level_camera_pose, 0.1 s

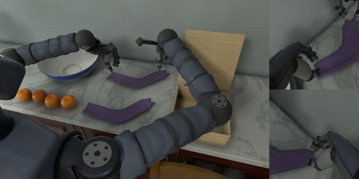R 83 592 765, -4 100 0, 8 0 100, 27, tips 15 26 124, 24 68 125, 6 67 125, -10 40 66, -21 39 60. L -130 592 762, 8 100 -4, -46 0 -89, 24, tips 15 -27 124, 23 -66 125, 6 -67 125, -10 -40 66, -21 -39 59. Camera 1554, -4 70 71, 100 5 0
R521648441496600500508500600027t500500500i500500500m500500500r500500500l500500500 L467648440508600496454500411024t500500500i500500500m500500500r500500500l500500500

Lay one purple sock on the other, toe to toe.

R521653441496600500508500600027i500500499l501500500 L467653440508600496454500411028t500502500i500498500m500499500r500500501l501500500
